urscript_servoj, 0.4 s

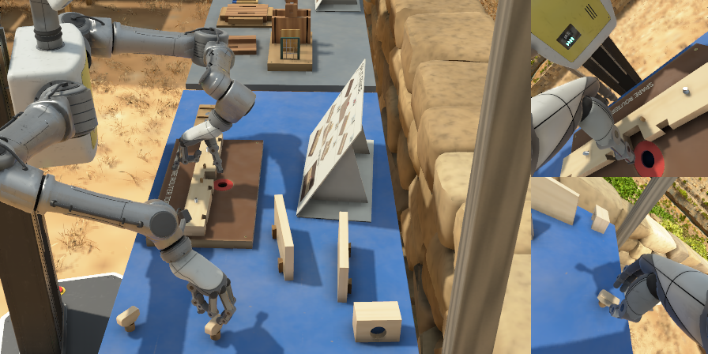R joints 95 133 -120 113 -116 42 -126, 341 -653 854, 0 0 -100, 75 -67 0, 33, tips 15 26 134, 26 75 136, 7 75 135, -11 44 71. L joints 80 16 -67 104 120 -95 -90, 383 -98 860, -4 -6 -100, 97 -23 -3, 73, tips 9 10 133, 16 -111 135, 7 -47 81, -11 -43 72. Torso joints 621. Camera 227 -1806 1923, 16 82 -54, 98 -20 -1
servoj([1.6562, 2.3234, -2.0926, 1.9790, -2.0277, 0.7255, -2.1906]) # right
rq_move(174) # right
set_thumb([0.015, 0.026, 0.134]) # right
set_index([0.026, 0.075, 0.136]) # right
set_middle([0.007, 0.075, 0.135]) # right
set_ring([-0.011, 0.044, 0.071]) # right
servoj([1.3914, 0.2868, -1.1685, 1.8124, 2.1010, -1.6583, -1.5676]) # left
rq_move(76) # left
set_thumb([0.009, 0.010, 0.133]) # left
set_index([0.016, -0.111, 0.135]) # left
set_middle([0.007, -0.047, 0.081]) # left
set_ring([-0.011, -0.043, 0.072]) # left
set_torso([0.621])

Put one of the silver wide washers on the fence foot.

servoj([1.6565, 2.3238, -2.0909, 1.9812, -2.0290, 0.7283, -2.1891]) # right
rq_move(173) # right
set_thumb([0.014, 0.026, 0.134]) # right
set_middle([0.007, 0.076, 0.135]) # right
servoj([1.3874, 0.4027, -1.1219, 1.9056, 2.1505, -1.6973, -1.5605]) # left
rq_move(134) # left
set_thumb([0.012, -0.008, 0.133]) # left
set_index([0.016, -0.097, 0.135]) # left
